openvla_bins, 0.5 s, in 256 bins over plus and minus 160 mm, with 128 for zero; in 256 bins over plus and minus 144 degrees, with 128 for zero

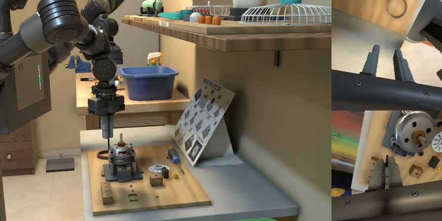R -184 75 1426, 1 98 22, 72 -16 68, 8. L -220 -103 1710, 1 98 22, -95 8 -31, 27. Base. Camera 558, -1 -97 -22

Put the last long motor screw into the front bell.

122 121 191 128 127 128 0 128 128 128 128 113 125 62 128 128 128
